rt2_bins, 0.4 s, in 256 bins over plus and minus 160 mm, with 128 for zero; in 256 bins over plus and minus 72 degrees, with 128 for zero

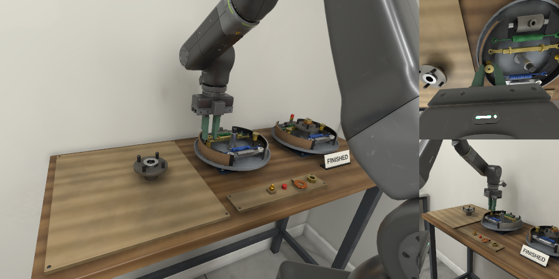R 512 311 85, -1 0 -100, 57 -82 0, 20. Base. Camera -142 242 386, 90 9 -43, 15 -99 9

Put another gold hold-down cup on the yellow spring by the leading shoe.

0 128 128 121 128 128 128 255 128 128 128
